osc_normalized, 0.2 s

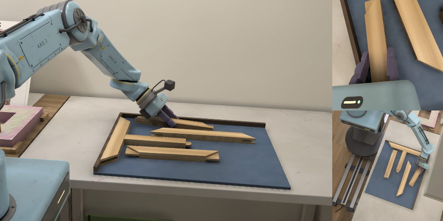R 389 608 25, 76 -15 -63, -19 -98 1, 35. Camera 393 -577 483, -2 94 -33, 100 4 5

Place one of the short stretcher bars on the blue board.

[0.000, 0.000, 0.000, 0.000, 0.000, 0.000, 1.00]
